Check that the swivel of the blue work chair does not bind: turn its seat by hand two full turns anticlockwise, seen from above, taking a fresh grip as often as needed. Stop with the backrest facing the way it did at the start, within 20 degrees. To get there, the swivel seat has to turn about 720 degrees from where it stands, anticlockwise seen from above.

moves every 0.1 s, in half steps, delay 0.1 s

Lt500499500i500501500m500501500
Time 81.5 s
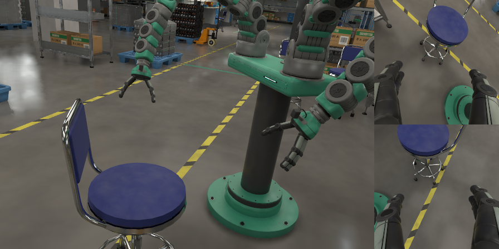C523 R456608577495581441401489493126t500425646i512574647m488574647e484498641 L582600457437578504475475594126t500575645i512426647m488426647e656492467

L488496503502498500500t500494500i500506500m500506500
L470492503506494502500t500488500i500512500m500512500
L444486502512488501500t500489500i500512500m500512500
L418478503518484501500t500490500i500511500m500511500
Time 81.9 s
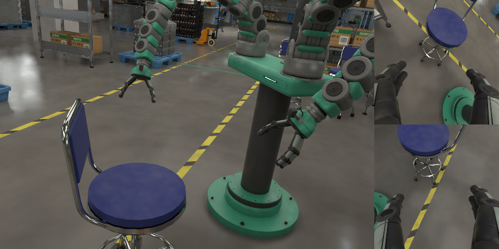C523 R456608577495581441401489493126t500425646i512574647m488574647e485498641 L577599457437577505472472592114t500566646i512435647m488435647e654491467

L400472504522480503500t500493500i500511500m500511500
L390472505524478503500t500495500i500511500m500511500
L388472503524478503500t500495500i500511500m500511500
L388472503524478503500t500494500i500504500m500504500
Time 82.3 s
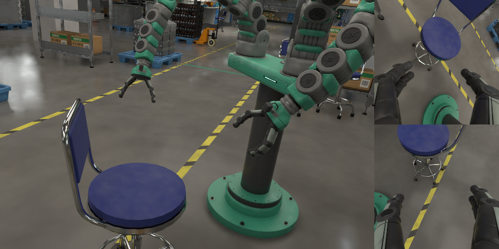C523 R456608577495581441401489493126t500425646i512574647m488574647e485498641 L554593458435575509460456580092t500557646i512448647m488448647e635487464

L388474503524478503500t500492500i500504500m500504500
L386474503524478503500t500496500i500500499m500500499
L386474501524478501500t500495500i500508500m500508500
L386476503526478501500t500501500i500501500m500501500
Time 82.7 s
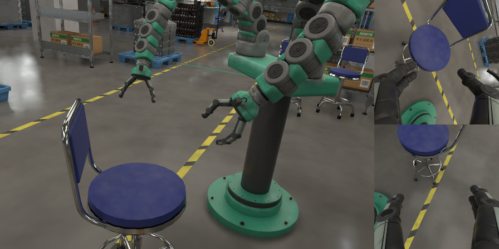C523 R456608577495581441401489493126t500425646i512574647m488574647e485498641 L529587458433573512449442563081t500551646i512453646m488453646e612484464

L384478503526480503500t500499499i500502500m500502500
L386480499524480501500t500489500i500507500m500507500
L386484501524480501500t500497500i500498500m500498500
L386484497524480501500i500497500m500497500
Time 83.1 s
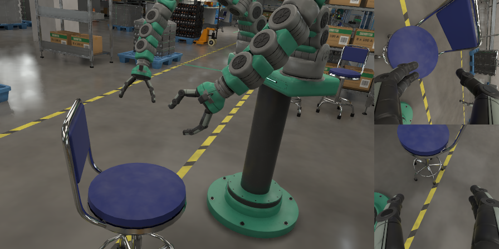C523 R456608577495581441401489493126t500425646i512574647m488574647e485498641 L504582459431570517441431542069t500545646i512458647m488458647e587482466

L386486501524480499500
L386486499524482499500
L386492499524482499500
L386492497522482501500
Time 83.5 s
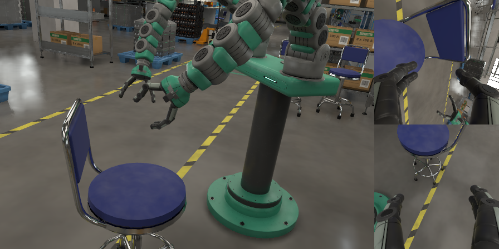C523 R456608577495581441401489493126t500425646i512574647m488574647e485498641 L478579459429568521435426521075t500547646i512454647m488454647e564484470

L386496497522482499500
L386498497522482499500
L390502499520484499500
L396506498518486499500
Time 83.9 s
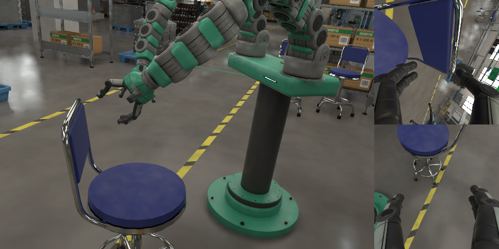C523 R456608577495581441401489493126t500425646i512574647m488574647e485498641 L452578459428565524433426500076t500547646i512454647m488454647e545492473

L416510498516488499500
L442506496510492502500
L468506495506494502500
hold
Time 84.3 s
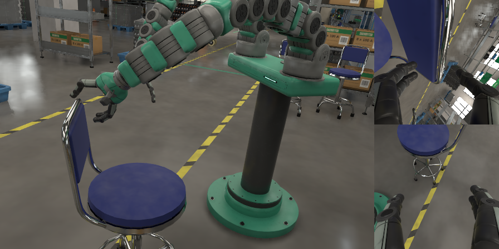C523 R456608577495581441401489493126t500425646i512574647m488574647e485498641 L436579459427564526432428488076t500547646i512454647m488454647e533505475

hold
hold
hold
hold
hold
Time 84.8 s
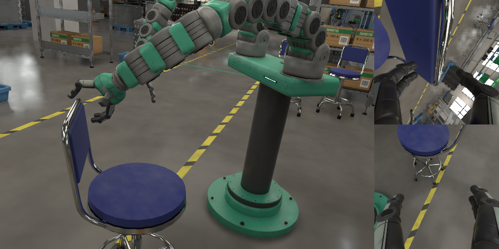C523 R456608577495581441401489493126t500425646i512574647m488574647e485498641 L435579459427563525433427486076t500547646i512454647m488454647e532506475

L500500498
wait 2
L498502500i500501500m500501500
L496508500500502500500t500495500i500505500m500505500
L492518500
L486530501498502500500i500505500m500505500
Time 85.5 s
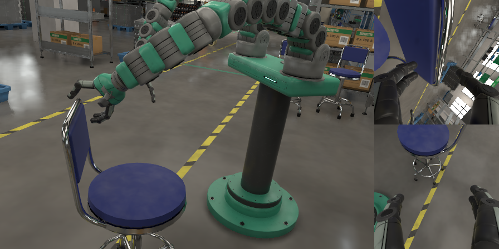C523 R456608577495581441401489493126t500425646i512574647m488574647e485498641 L435580459427563526433427487074t500546646i512455647m488455647e532507474

L480538501t500496500i500505500m500505500
L480536499500502502500t500496500i500505500m500505500
L484534499t500495500i500505500m500505500
L488528501t500495500i500505500m500505500
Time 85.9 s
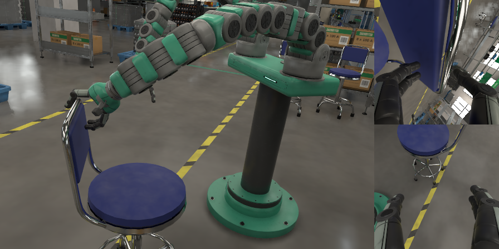C523 R456608577495581441401489493126t500425646i512574647m488574647e485498641 L431587458427563526433427488062t500541646i512461647m488461647e529517474

L492516500t500500499i500505500m500505500
L496510500i500505500m500505500
Li500505500m500505500
Li500501500m500505500
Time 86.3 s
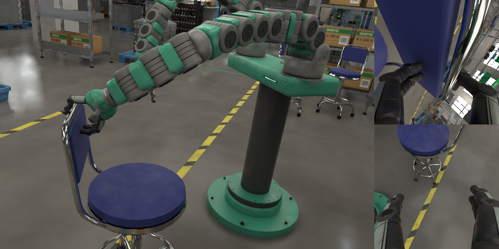C523 R456608577495581441401489493126t500425646i512574647m488574647e485498641 L429591458427563527433427488058t500541645i512466647m488467647e528523474

L500502500t500499500m500505500
L500500502m500505500
L502502494500494500500m500505500
L503502484500488500500m500505500
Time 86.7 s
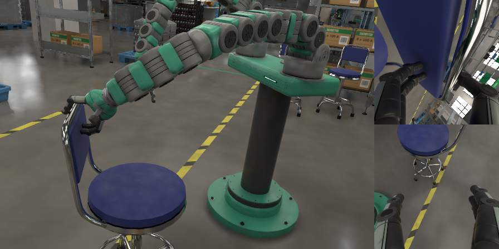C523 R456608577495581441401489493126t500425646i512574647m488574647e485498641 L429591458427563526433427488055t500542645i512466647m488473647e528523474

L507502466500478500500t500499500m500505500
L512500453500470500500t500499500m500505500
L520500447500464500500t500496500i500503500m500504499
L527500439500458500500t500492500i500505499m500505498
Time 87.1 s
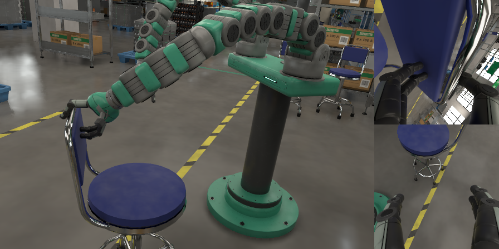C523 R456608577495581441401489493126t500425646i512574647m488574647e484498641 L432591450423563513436427476056t500543645i512466647m488475647e529518475

L535502436500454500500
L539498438498454500500
L540498446498456500500t500492499i500505499m500505499
L544502452500458500500t500495499i500504499m500505499
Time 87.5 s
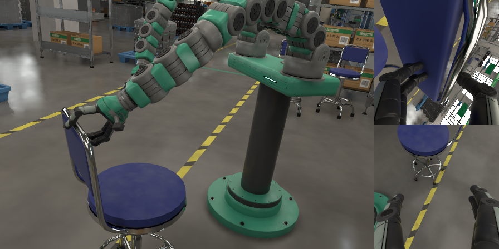C523 R456608577495581441401489493126t500425646i512574647m488574647e484498641 L440591436423563487447427456052t500541646i512467646m488476646e532510477

L544502458500460500500
L546500460498460500500
L545500466498462500500t500493499i500504500
L545498470498464502500t500495500
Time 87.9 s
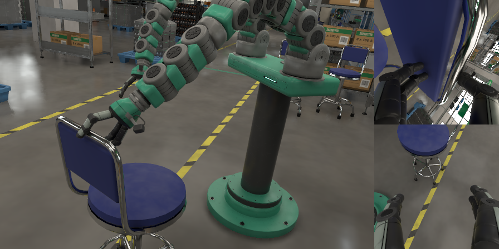C523 R456608577495581441401489493126t500425646i512574647m488574647e484498641 L450591427431563465462427443052t500541645i512468646m488476646e535506482

L547500474498464502500
L551502476498462500500
L557500478498460500500t500493499m500505499
L557502482498460502500t500492499i500505499m500506499
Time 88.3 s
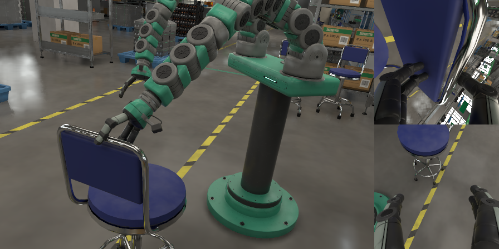C523 R456608577495581441401489493126t500425646i512574647m488574647e484498641 L462591422443564448479428434052t500541645i512468646m488476646e537506490

L559502485498460502500t500490499i500507499m500507499
L566504491498458500500t500490499i500508499m500508498
L560506495498460500500e498506540
L558502498496460500500e499496522
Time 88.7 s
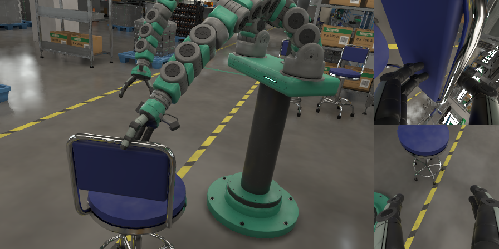C523 R456608577495581441401489493126t500425646i512574647m488574647e484498641 L476591420461564434499428430051t500541645i512469646m488478646e539508501

L562502501496458500500e495492520
R500500500 L568502509496454500500e493490518
L569502515496452500500e487486515
L569504521498450500500e477484513
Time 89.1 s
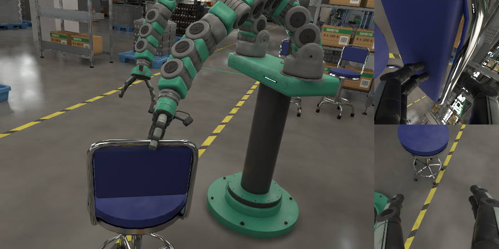C523 R456608577495581441401489493126t500425646i512574647m488574647e484498641 L491591423483564425520428434051t500541645i512468646m488477646e540505504

L573504533498446500500e467482515
L570502539496446500500e461492528
L566502545496446498500e458504542
L560504552498446498500
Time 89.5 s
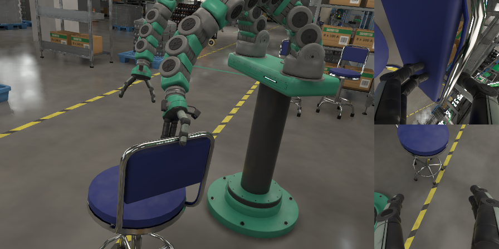C523 R456608577495581441401489493126t500425646i512574647m488574647e485498641 L506591431512564424544428446050t500540645i512468646m488477646e535500507

R500500500 L556502558496446498500
L551504564496444498500
L545504568496444498500
L537504573498446496500
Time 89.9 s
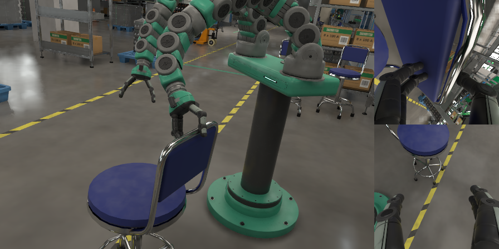C523 R456608577495581441401489493126t500425646i512574647m488574647e485498641 L518591446541564435561428468050t500539645i512467646m488476646e526501517

L529504573498446496500t500496500i500505500m500506500
L521504573496448496500
L513504572496450496500
L505506572498452496500m500506500
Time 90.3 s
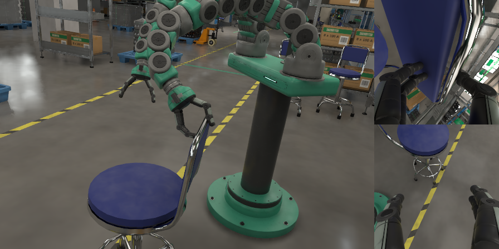C523 R456608577495581441401489493126t500425646i512574647m488574647e485498641 L523591463563564456569428493051t500539646i512467647m488475646e517505526

L503506562500458496500t500499500i500501500m500500501
L498504550500464496500t500504500i500493500m500488501
L500508536498474496500t500508500i500488500m500480500
L497504524498482496500t500508500i500489500m500481500
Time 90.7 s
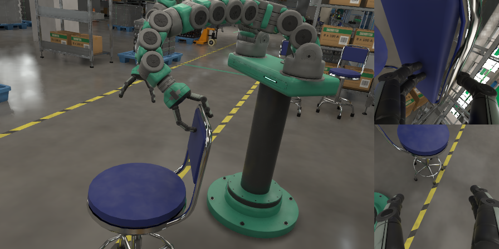C523 R456608577495581441401489493126t500425646i512574647m488574647e484498641 L522591476573564475568428513057t500541646i512463647m488469647e510512531

R500500498 L497502514500490498500m500488500
hold
Li500499500
hold
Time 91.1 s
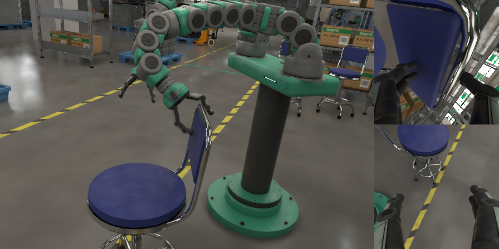C523 R456608577495581441401489493126t500425646i512574647m488574647e485498641 L522592479575563480566427517076t500547646i512454647m488454647e508516532

L498498498t500502500i500497500m500497500
R500500500 L496492498t500503500
L492482500500502500500
L486468501500506500500
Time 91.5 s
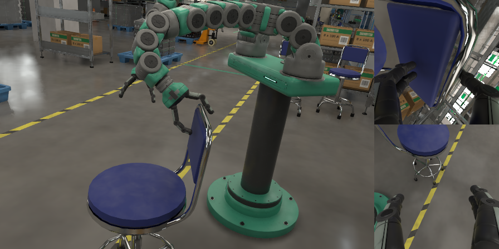C523 R456608577495581441401489493126t500425646i512574647m488574647e485498641 L521590479575563479566427517080t500549646i512452647m488452647e508515532

L484454499500512500500
L484448497502524502500e513444521
L486448497502534502500
L490454494502538502500
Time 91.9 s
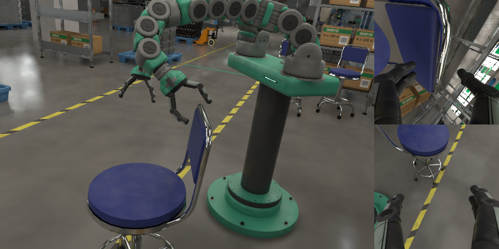C523 R456608577495581441401489493126t500425646i512574647m488574647e484498641 L518580478570564470569428507081t500550646i512451647m488452647e509507535

R500500502 L492464494502538502500
L492476494504540502500
R500500500 L494482492504544502500
L494484490504548504500
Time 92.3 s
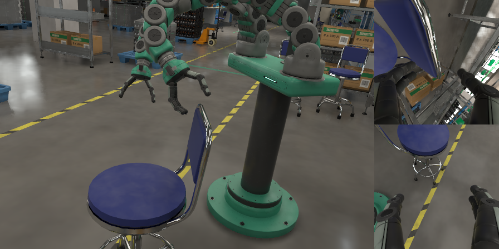C523 R456608577495581441401489493126t500425646i512574647m488574647e484498641 L516573476557566452568429484081t500550646i512451647m488451647e518491536

L492488488506550504500t500497500i500502500m500501500
L493490484506552502500t500491500i500507500m500506500
L491494484506554502500t500487500i500512500m500511500e572464449
L491494484508558500500t500490500i500512500m500511500
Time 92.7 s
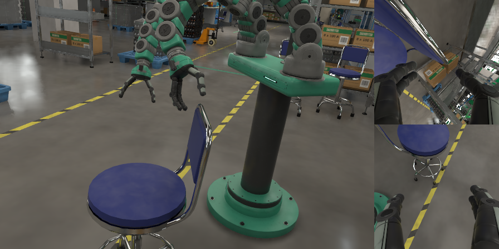C523 R456608577495581441401489493126t500425646i512574647m488574647e484498641 L513571473534569435557431456073t500545646i512455647m488454647e531479528

L491494484508562500500t500493500i500512500m500511500
L497494482508564500500t500496500i500505500m500510500
L503496484508566500500t500495500i500505500m500505500
L511498486508566498500t500495500i500504500m500504500e607484427
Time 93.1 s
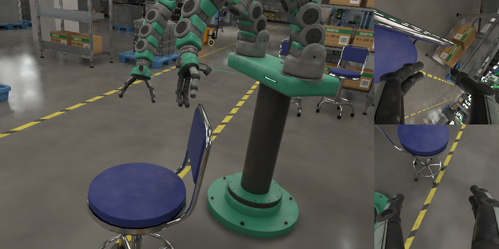C523 R456608577495581441401489493126t500425646i512574647m488574647e484498641 L511570470501572431529433431052t500536646i512467647m488467647e548471517

L518496489510566496500t500498499i500502499m500503499e629500415
L520496493510568496500t500494499i500505499m500506499e637508414
R500500500 L524494493506566496500t500499500i500501500m500502500e633508424
L528494495506566496500t500496500i500503500m500503500e610490443
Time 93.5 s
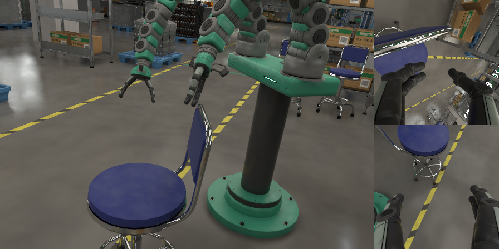C523 R456608577495581441401489493126t500425646i512574647m488574647e484498641 L513568470470576442489437423042t500530645i512471646m488472646e574470501

L532496497506564496500t500501500i500499500m500498500e582466462
L536498496504564494500i500499500
L538498498504566492500m500498500
L538498498504568492500
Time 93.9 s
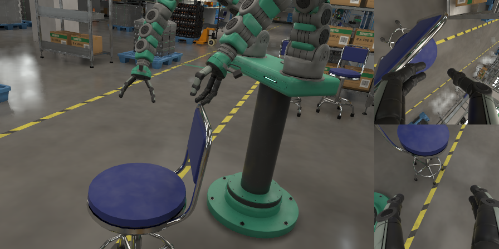C523 R456608577495581441401489493126t500425646i512574647m488574647e484498641 L519567471450579464451440436042t500530645i512471646m488471647e593465493

L536500498504570492500
L532504495502570492500
L524510489500568494500
L518520491502560494500
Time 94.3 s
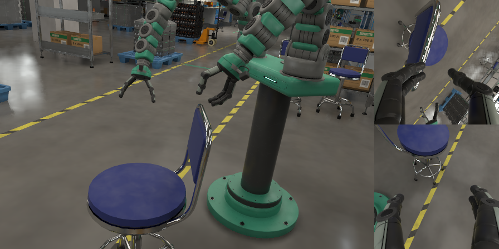C523 R456608577495581441401489493126t500425646i512574647m488574647e485498641 L526567473443582494423444470043t500531645i512471646m488471647e601458487

L511524488500540496500
L504522492500524498500
L500512494
L500504496
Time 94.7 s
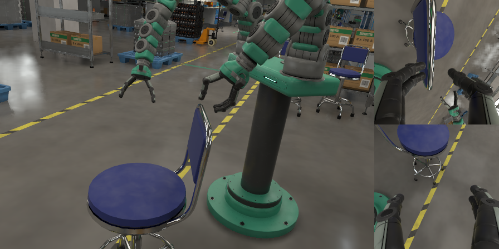C523 R456608577495581441401489493126t500425646i512574647m488574647e485498641 L528572472446584509416447492043t500531645i512471646m488471647e600461480

L500502498500500500500
hold
L498504500t500497500i500503500m500504500
L496514500t500496500i500504500m500505500
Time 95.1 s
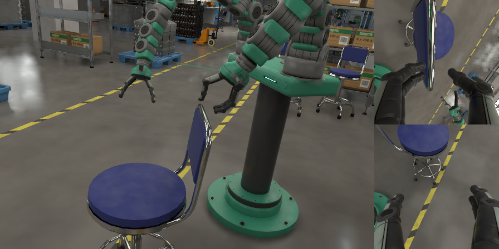C523 R456608577495581441401489493126t500425646i512574647m488574647e485498641 L528572472446584509416447492043t500531645i512471646m488471647e600462479

L496526498t500496500i500504500m500505500
L494536498t500496500i500504500m500505500
L492540500t500496500i500504500m500505500
L492538500t500496500i500504500m500505500
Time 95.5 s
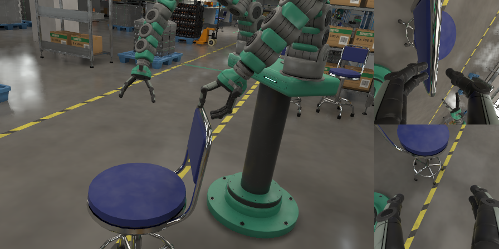C523 R456608577495581441401489493126t500425646i512574647m488574647e485498641 L527579472446584510416447492033t500526645i512475646m488477647e598467477

L492534500t500496500i500504500m500505500
L496526500t500496500i500504500m500505500
L498516500t500496500i500504500m500505500
Lt500496500i500504500m500505500
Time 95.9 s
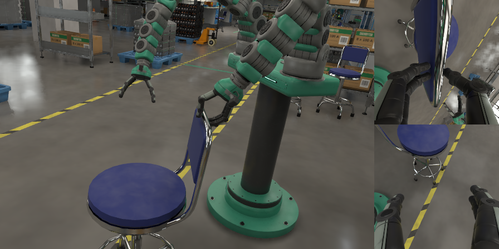C523 R456608577495581441401489493126t500425646i512574647m488574647e485498641 L526585472446584509416447492023t500521645i512480646m488483647e597473474

Lt500501500i500504500m500502500
Li500504500m500499500
Lt500498499i500501500m500502499
Lt500492498i500504499m500507498
L498500504500498500500t500487496i500508497m500511497
L499500512500494500500t500486495i500510496m500512496
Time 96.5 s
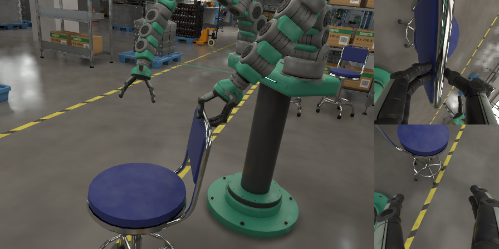C523 R456608577495581441401489493126t500425646i512574647m488574647e485498641 L526586472446584509416447492019t500519645i512483647m488484647e597474474

L497500522500488500500i500510496
L494498538500478500500t500487495
L488498553500470500500m500512496
L485498561500466500500
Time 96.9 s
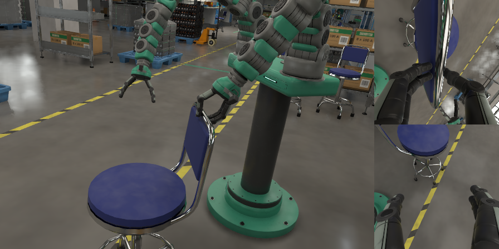C523 R456608577495581441401489493126t500425646i512574647m488574647e484498641 L525586478446584502417447482017t500518645i512483646m488484647e597474477

L481498561500464500500
L473500565500462502500e480520539
L469500563500462502500e472526539
L465498562500462500500
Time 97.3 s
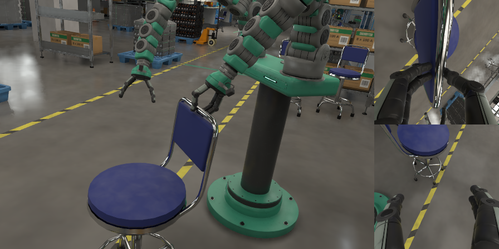C523 R456608577495581441401489493126t500425646i512574647m488574647e484498641 L520586491447584487425447460017t500518645i512483646m488485647e594476486

L462498556500462500500e454528542
L460500552500464502500e438520549
L456500550500464502500e419504561
L450500550498462500500e407494574
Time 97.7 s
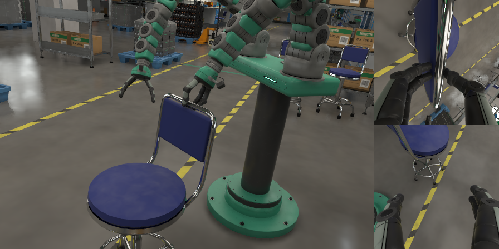C523 R456608577495581441401489493126t500425646i512574647m488574647e485498641 L511586503453584474439447440017t500518645i512483646m488485647e582481495

L448500544498462500500e401488582
L448500538498464502500e409492580
L445500534498464502500e421500575
L445500530498466500500e419496579
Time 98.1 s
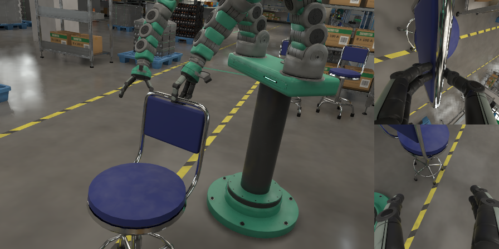C523 R456608577495581441401489493126t500425646i512574647m488574647e485498641 L500586511462584462458447426017t500518645i512484646m488485647e562478512

L447500524498468500500e425496579
L445498520498468502500
L449500516498470502500
L450498512498472500500e441502571
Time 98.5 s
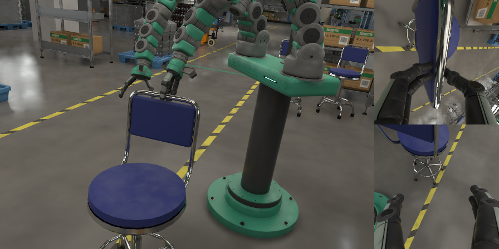C523 R456608577495581441401489493126t500425646i512574647m488574647e485498641 L489586516473584454477448418017t500519645i512484646m488486647e546479527

L448498510498472502500i500508498e437498575
L448498508498474502500e445508568
L454498506498476502500e454514560
L458498504498478502500
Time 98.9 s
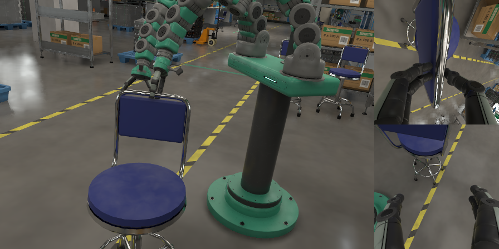C523 R456608577495581441401489493126t500425646i512574647m488574647e485498641 L479586518484585449494448415017t500519645i512485646m488486647e533480542

L458502500496478500500
L456500498496478502500
L460498498498480502500
L462498496498480502500
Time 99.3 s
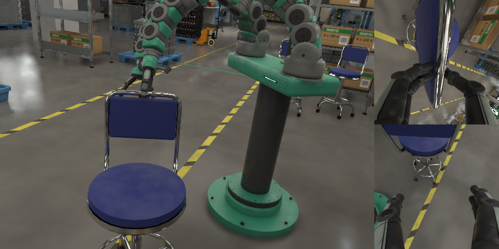C523 R456608577495581441401489493126t500425646i512574647m488574647e485498641 L470586518492584447509448415017t500519645i512485646m488486647e524484554

L462498494498480500500t500490497i500504499m500507498
L466500491496482500500t500498499i500501499m500502499
L470500491496484502500t500501500i500499500m500499500
L472496491498486502500t500501500i500498500m500498500
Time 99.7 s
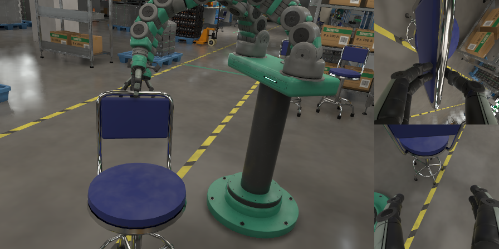C523 R456608577495581441401489493126t500425646i512574647m488574647e485498641 L463586517500584446522447418018t500520646i512484646m488485647e515491564

L478502493498488500500t500501500i500498500m500498500
Lt500502500i500497500m500497500
Lt500507499i500493500m500491499
Lt500511500i500489501m500487500
